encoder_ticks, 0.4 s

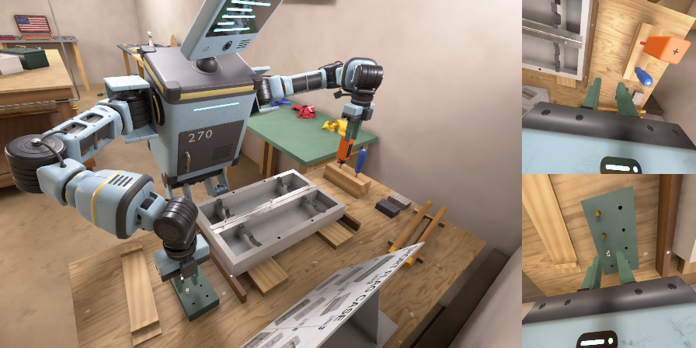R joints 111 49 -104 94 -90 77 -134, 519 -294 65, 0 0 -100, 1 100 0, 27. L joints 140 67 -103 106 105 -100 40, 437 377 273, 0 -1 -100, -1 100 -1, 28. Torso joints 458. Base. Camera 918 -407 643, -66 53 -54, 59 80 6
3313,2609,869,3121,1019,2921,518,27,3637,2813,878,3257,3247,909,2501,28,458,0,0,2048

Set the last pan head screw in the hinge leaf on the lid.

3290,2605,864,3113,1004,2900,517,17,3637,2813,878,3257,3247,909,2501,28,457,0,0,2048
